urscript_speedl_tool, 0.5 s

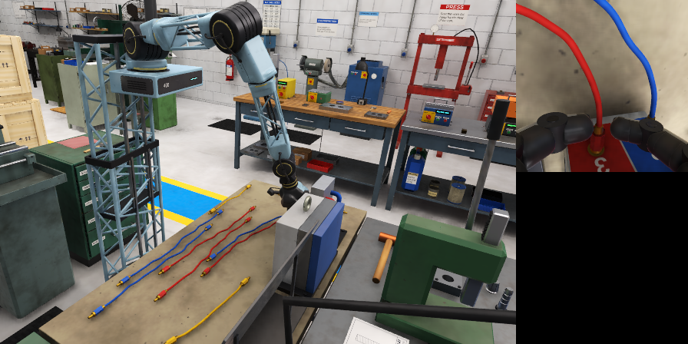R 202 695 1152, 32 93 19, 42 -32 85, 15, tips 0 -21 159, 30 120 162, 0 18 160, -30 119 162. Base. Camera 746, 2 40 92, 100 -5 0

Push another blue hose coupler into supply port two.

speedl(in_tool([0.013, 0.010, -0.039, 0.00, 0.00, -0.01]), a=5)
rq_move(221)
set_thumb([0.000, 0.000, 0.000])
set_index([0.000, -0.001, 0.001])
set_middle([0.000, -0.002, 0.000])
set_ring([0.000, 0.000, 0.000])
set_base([-0.001, 0.000, 0.001])
